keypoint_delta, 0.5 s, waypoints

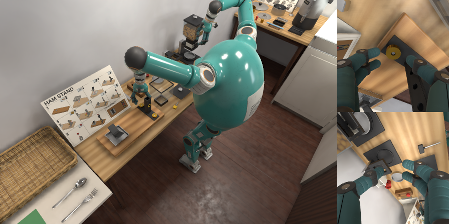R 236 772 1220, -23 97 6, 38 15 -91, 30, tips 0 -24 145, 12 24 147, -12 23 147. L -130 979 845, -2 99 -16, 99 0 -10, 44, tips 0 32 145, 12 -29 147, -12 -29 146. Base. Camera 1059, 3 79 62, 100 -4 0

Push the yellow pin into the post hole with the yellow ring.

R438530447508501508420475504t500499500i500500500m500500500 L499369478502502524502502524t500499501i500499500m500499501 B500500500
